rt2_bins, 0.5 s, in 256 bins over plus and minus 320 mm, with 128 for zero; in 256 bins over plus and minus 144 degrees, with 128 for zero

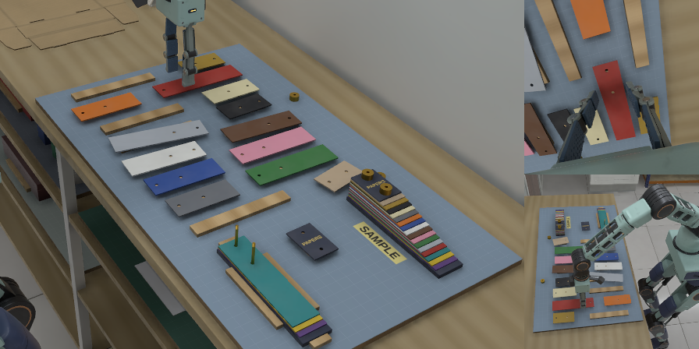R 563 179 62, 0 0 -100, -2 100 0, 55. Base. Camera -142 -1113 894, 47 65 -60, 83 -55 5

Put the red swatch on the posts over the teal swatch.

0 128 128 120 128 128 128 153 128 128 128
